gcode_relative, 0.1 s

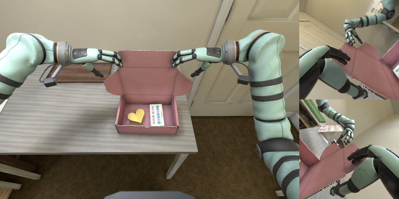R 516 -117 1033, 24 50 -83, 4 85 52, 70, tips 15 -1 105, 18 80 105, 3 82 105. L 513 129 1033, 26 -50 -83, -6 85 -53, 71, tips 13 3 104, 18 -81 105, 3 -81 106. Base. Head 0 43. Camera 157 0 1332, 61 0 -79, 0 -100 0

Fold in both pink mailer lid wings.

T1 G91 G1 X-0.8 Y-0.4 Z12.7 A2.1 B1.8 C-1.0 S70.1
T2 G91 G1 X-0.6 Y0.4 Z11.9 A-2.1 B1.6 C1.6 S70.8
